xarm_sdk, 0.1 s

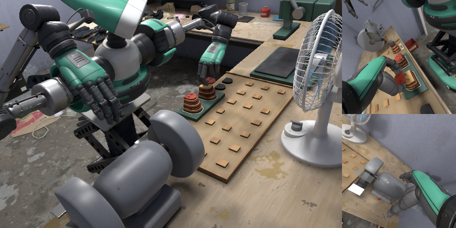R 421 -347 290, -1 0 -100, 100 0 -1, 96, tips 15 -12 123, 21 106 124, 4 106 125, -13 107 122, -28 104 102. L 379 158 105, -1 -2 -100, 0 100 -2, 34, tips 15 -21 124, 24 -70 125, 6 -71 125, -10 -42 56, -22 -42 51. Base. Camera 919 -663 637, -56 61 -57, 78 62 -11
right.set_servo_cartesian([420.8, -347.3, 289.6, -179.6, 0.0, 90.1])
right.set_gripper_position(850)
right.move_thumb(15.0, -12.0, 123.1)
right.move_index(21.1, 105.6, 124.2)
right.move_middle(3.9, 106.3, 125.3)
right.move_ring(-12.5, 106.7, 121.6)
right.move_little(-28.1, 104.4, 102.2)
left.set_servo_cartesian([378.9, 158.2, 104.6, -178.9, -0.5, -179.9])
left.set_gripper_position(304)
left.move_thumb(14.6, -21.1, 124.3)
left.move_index(23.6, -70.2, 125.3)
left.move_middle(5.8, -70.8, 125.4)
left.move_ring(-10.0, -42.1, 56.1)
left.move_little(-21.9, -41.8, 50.5)
base.move(0.0, 0.0, 0.0)

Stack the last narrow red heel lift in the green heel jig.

right.set_servo_cartesian([420.7, -347.4, 289.6, -179.6, 0.0, 90.1])
left.set_servo_cartesian([362.3, 157.3, 103.7, -178.9, -0.5, -180.4])
left.set_gripper_position(176)
left.move_thumb(15.7, -35.7, 121.3)
left.move_index(23.2, -64.1, 123.8)
left.move_middle(6.0, -63.6, 123.0)
left.move_ring(-10.5, -41.6, 56.7)
left.move_little(-21.4, -41.3, 51.3)
